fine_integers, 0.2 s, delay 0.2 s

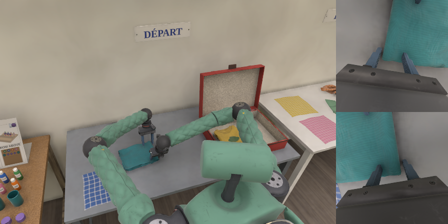R 705 11 19, 35 11 -93, 4 -99 -10, 57. L 847 13 19, -36 10 -93, 0 99 10, 57. Base. Camera -237 365 1192, 71 -33 -62, -41 -91 1
70540,1081,1888,-29825,-308,-5470,5681,84708,1284,1903,233,-27694,-1425,5661,0,0,0

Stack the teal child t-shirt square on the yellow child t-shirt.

70499,1250,1458,-29798,-304,-5481,4780,84570,1464,1548,231,-27703,-1419,4946,-3,4,1
